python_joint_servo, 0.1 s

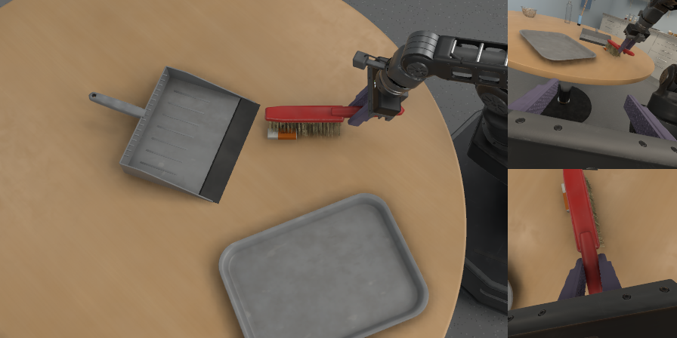R joints 105 -62 31 137 33 56 161, 237 -462 805, 15 -39 -91, -93 -38 1, 22. L joints 91 13 85 126 46 68 63, 387 54 851, 0 -96 -27, -100 -1 4, 110. Torso joints 274. Camera 985 -222 2346, -33 -23 -92, -41 91 -8
right.servo_j([1.829, -1.082, 0.542, 2.384, 0.574, 0.985, 2.813])
right.gripper.move(0.022)
left.servo_j([1.595, 0.220, 1.484, 2.197, 0.797, 1.187, 1.096])
left.gripper.move(0.110)
torso.move(0.274)

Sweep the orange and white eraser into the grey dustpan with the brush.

right.servo_j([1.791, -1.050, 0.601, 2.351, 0.612, 0.969, 2.756])
right.gripper.move(0.000)
